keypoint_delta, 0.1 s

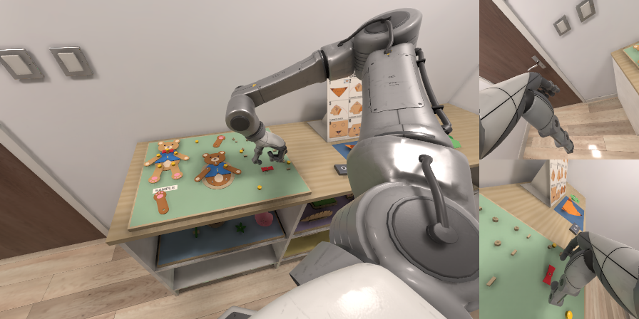R 105 433 467, 0 100 0, 98 0 19, 33, tips 14 17 124, 16 84 126, 7 47 80, -11 43 71. L -594 165 122, 0 100 0, 58 0 -82, 104, tips 9 10 133, 25 -112 135, 6 -113 135, -11 -113 131. Base. Head -35 42. Camera 499, 0 67 74, 100 0 0

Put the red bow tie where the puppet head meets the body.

R501503500t500500499i500500500m500500499r500500500 L500500500 B500500500
